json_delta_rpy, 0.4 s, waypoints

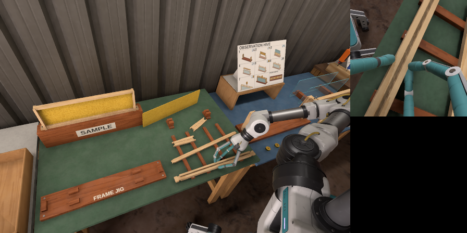R 245 -311 29, 37 36 -85, 69 -72 0, 13, tips 0 -31 198, 3 2 200, -3 2 199. Base. Camera 319 279 901, 21 -66 -73, -92 -39 9

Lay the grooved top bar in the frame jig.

{"arm": {"position": {"x": -0.2, "y": -0.4, "z": 10.1}, "grip": 0.35, "thumb": {"thumb_x": 0.0, "thumb_y": 37.9, "thumb_z": -13.4}, "index": {"index_x": -48.0, "index_y": -29.0, "index_z": -35.0}, "middle": {"middle_x": 48.0, "middle_y": -27.9, "middle_z": -34.0}}, "base": {"forward": 0.2, "left": 0.1, "turn_left": 0.0}}
